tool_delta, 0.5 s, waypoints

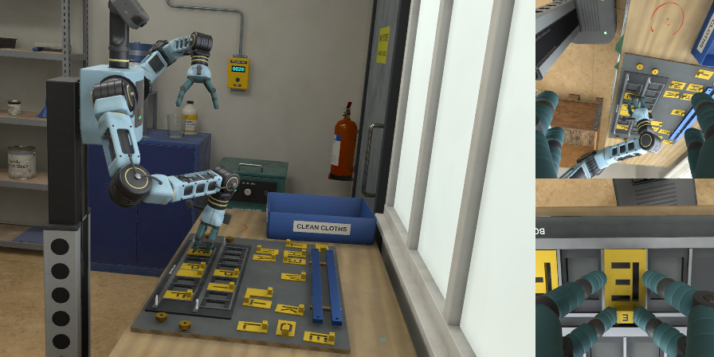R -153 601 1574, -25 97 1, 7 1 100, 30, tips 19 -23 131, 19 23 131, -19 14 129, -19 -13 129. L -233 208 1933, 3 94 -34, 99 1 10, 112, tips 19 66 131, 19 -66 131, -19 -66 131, -19 66 131. Base. Camera 652, 2 23 97, 100 -7 0

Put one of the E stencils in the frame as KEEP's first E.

R496500511502502500501t500501500i500501500m500488495r500512495 L500500500 B500500500
